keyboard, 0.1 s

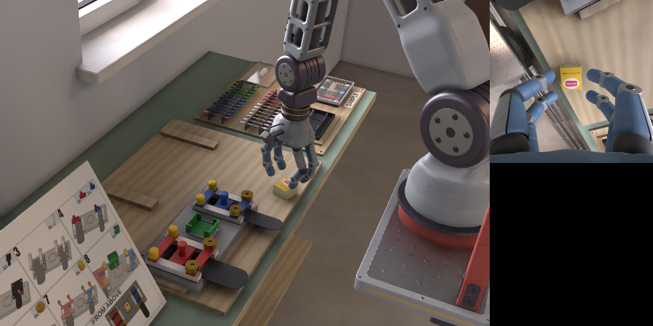R 146 833 1201, 0 100 0, -71 0 71, 45, tips 18 -30 146, 18 30 146, -18 31 146, -18 -31 146. Camera 899, 4 56 83, 100 -6 0

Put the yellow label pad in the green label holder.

> f7 x2 thumb 0 1 0 index 0 -2 0 middle 0 -1 0 ring 0 1 0
